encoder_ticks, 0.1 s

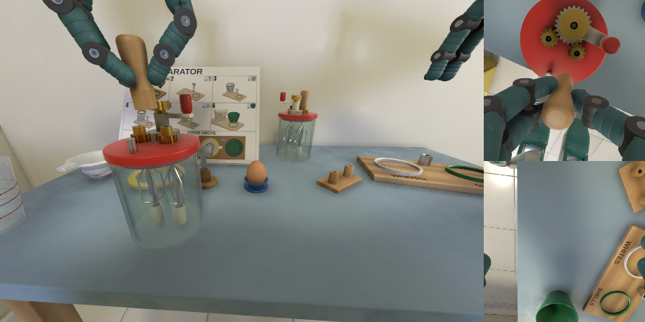R joints 83 100 -40 127 113 -97 52, 362 -317 225, 0 1 -100, 100 1 0, 126, tips 0 -74 146, 12 73 146, -12 73 147. L joints 153 53 -112 117 -55 66 -1, 388 66 217, 2 4 -100, 22 -97 -3, 8, tips 0 12 145, 12 -13 147, -12 -11 146. Torso joints 427. Base. Head -6 22. Camera 194 -9 197, 92 -10 -38, -11 -99 0
2998,3191,1588,3490,3328,940,2644,126,0,-74,146,12,73,146,-12,73,147,3786,2651,769,3375,1420,2804,2042,8,0,12,145,12,-13,147,-12,-11,146,427,0,0,2048,1979,2301

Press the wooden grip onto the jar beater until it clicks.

2997,3191,1586,3490,3326,941,2643,126,0,-74,145,12,73,147,-12,73,147,3758,2684,769,3411,1387,2801,2124,0,0,3,141,12,-4,143,-12,-4,144,427,0,0,2048,1979,2301
